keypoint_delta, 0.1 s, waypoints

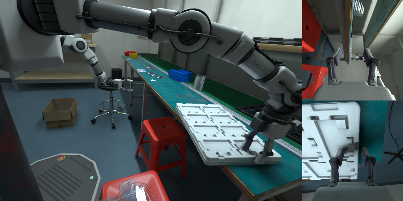R 364 318 348, -7 100 0, 9 0 -100, 50. L -125 345 1010, 98 -2 -19, -1 -100 4, 62. Camera 1104, 3 41 91, 100 -8 0

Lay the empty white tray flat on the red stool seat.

R500498500502500474498500527 L501501501
